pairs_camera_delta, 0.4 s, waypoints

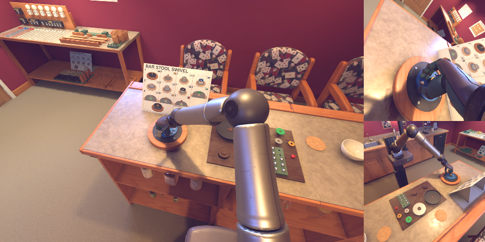R -93 66 912, 6 62 78, -75 -49 45, 23, tips 15 27 124, 23 64 125, 6 66 125, -10 40 59, -22 40 55. Base. Camera 774, 0 -68 -73

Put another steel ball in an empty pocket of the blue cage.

position x=+2 y=-23 z=-26 grip=+1 thumb thumb_x=+0 thumb_y=+1 thumb_z=+1 index index_x=+1 index_y=+5 index_z=+1 middle middle_x=+0 middle_y=+0 middle_z=+0 ring ring_x=+0 ring_y=+0 ring_z=+4 little little_x=+1 little_y=-1 little_z=+4 | base forward=+0 left=+0 turn_left=+0.0
